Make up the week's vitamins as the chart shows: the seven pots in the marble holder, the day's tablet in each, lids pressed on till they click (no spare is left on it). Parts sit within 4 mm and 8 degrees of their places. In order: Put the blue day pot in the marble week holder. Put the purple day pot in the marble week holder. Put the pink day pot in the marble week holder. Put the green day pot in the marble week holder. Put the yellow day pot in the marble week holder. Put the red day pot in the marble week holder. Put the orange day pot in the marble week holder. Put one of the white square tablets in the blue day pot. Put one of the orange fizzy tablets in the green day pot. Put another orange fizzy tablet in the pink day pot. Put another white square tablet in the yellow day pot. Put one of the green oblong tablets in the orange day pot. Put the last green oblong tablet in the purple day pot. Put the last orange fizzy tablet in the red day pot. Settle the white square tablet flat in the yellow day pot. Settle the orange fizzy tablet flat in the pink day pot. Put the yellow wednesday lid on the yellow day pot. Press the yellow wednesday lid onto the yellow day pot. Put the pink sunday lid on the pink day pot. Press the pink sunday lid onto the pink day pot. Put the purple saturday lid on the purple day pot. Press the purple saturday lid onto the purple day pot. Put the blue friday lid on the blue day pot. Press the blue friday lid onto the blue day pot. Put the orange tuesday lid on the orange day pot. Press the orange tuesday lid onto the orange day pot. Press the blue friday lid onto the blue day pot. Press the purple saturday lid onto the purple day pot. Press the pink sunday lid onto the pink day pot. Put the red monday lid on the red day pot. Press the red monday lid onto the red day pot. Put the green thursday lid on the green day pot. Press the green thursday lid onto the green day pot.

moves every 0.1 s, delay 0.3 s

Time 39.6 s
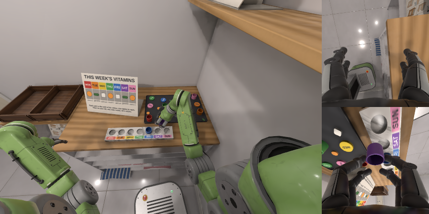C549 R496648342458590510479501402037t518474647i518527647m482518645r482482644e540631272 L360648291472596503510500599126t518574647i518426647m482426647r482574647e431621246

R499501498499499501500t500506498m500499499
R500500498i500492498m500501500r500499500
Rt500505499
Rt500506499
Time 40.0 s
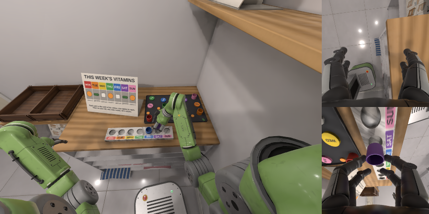C549 R492651338457590505490500401037t518474647i518527647m482519645r482481645e540631270 L360648291472596503510500599126t518574647i518426647m482426647r482574647e431621246

Ri500490498m500499500r500501500
Rt500507498i500490497
hold
Rt500506498i500491498m500501500
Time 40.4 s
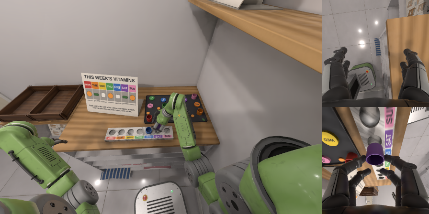C549 R491651337456590504490500400037t518473647i518527647m482519645r482481645e540632270 L360648291472596503510500599126t518574647i518426647m482426647r482574647e431621246

R501505499i500492498r500499500
R501514499
R501520500501500500500i500491498m500499500r500500499
R501521500t500508498i500489497m500497499r500502499
R501518499t500509498i500488497m500496499r500504499
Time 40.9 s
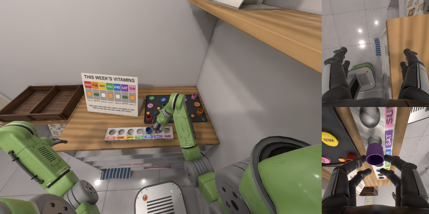C549 R491652337456590504490499400037t518473647i518526647m482518645r482482645e540632270 L360648291472596503510500599126t518574647i518426647m482426647r482574647e431621246

R501514499i500487497
R501509499
Rt500507498i500489497m500501500r500499500
Rt500506499i500491498m500503501r500497501
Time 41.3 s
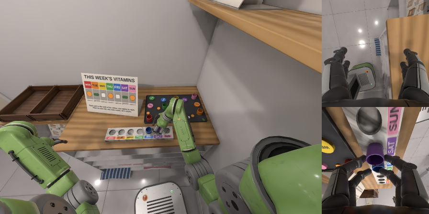C549 R491660338456590504490500400037t518474647i518526647m482517644r482483644e540636268 L360648291472596503510500599126t518574647i518426647m482426647r482574647e431621246

R501501499t500505499i500492498m500504501r500496501
Ri500493498m500504501r500496501
hold
Ri500491498m500501500r500499500
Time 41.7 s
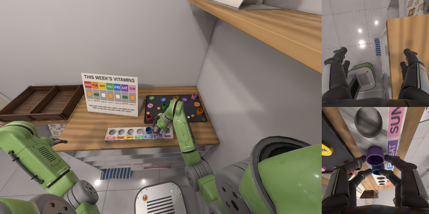C549 R491663338456590505490500400037t518474647i518526647m482516644r482484644e541637267 L360648291472596503510500599126t518574647i518426647m482426647r482574647e431621246

Rt500503499i500495499m500499500r500501500
Rt500499500i500500501
Ri500501500m500501500r500499500
Rt500498500i500502500m500502500r500498500
Rt500498500i500502500m500503500r500497500
Rt500497500i500503500m500503500r500497500
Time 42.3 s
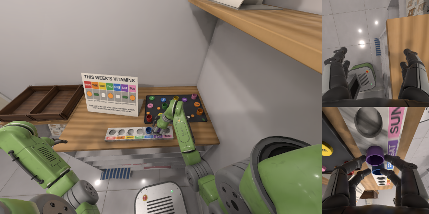C549 R492663338456590505490500400039t518473647i518528647m482519645r482481645e541637267 L360648291472596503510500599126t518574647i518426647m482426647r482574647e431621246

Rt500492500i500508500m500512501r500488501
Rt500495500i500506500m500512501r500488501
Rm500511501r500489501
hold
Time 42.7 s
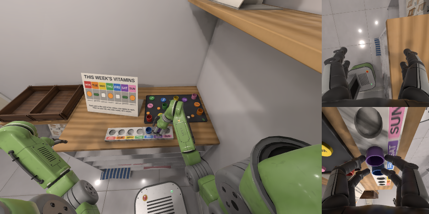C549 R492663337456590505490500400044t518470647i518530647m482522645r482478645e541637267 L360648291472596503510500599126t518574647i518426647m482426647r482574647e431621246

R501493499
R501482499
R505472504500503500500
R511466511500509500500
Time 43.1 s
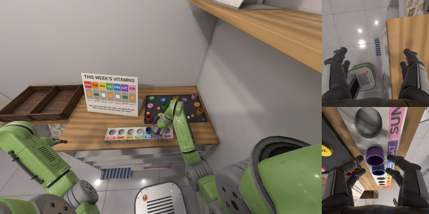C549 R492663337456590504490500400054t518465647i518535647m482534646r482466646e541637267 L360648291472596503510500599126t518574647i518426647m482426647r482574647e431621246

R520471521500516501500
R531485531500521501500
R538496538500524501500
R539499541501525501500
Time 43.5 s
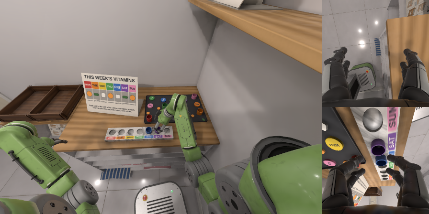C549 R494651341457590509482500402054t518465647i518535647m482534646r482466646e540633270 L360648291472596503510500599126t518574647i518426647m482426647r482574647e431621246

R539499540501525501500
R539499540501525501500
R539500539502525501500
R539500539502525501500
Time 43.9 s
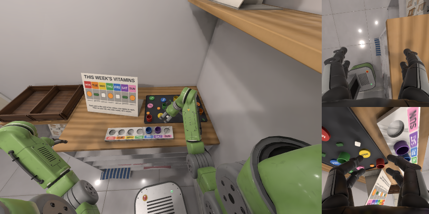C549 R509649357460589523450500414054t518465647i518535647m482535646r482466646e542633276 L360648291472596503510500599126t518574647i518426647m482426647r482574647e431621246

R540499539502525500500
R539499539502524500500
R539499539502524500500
R539500539502525500500
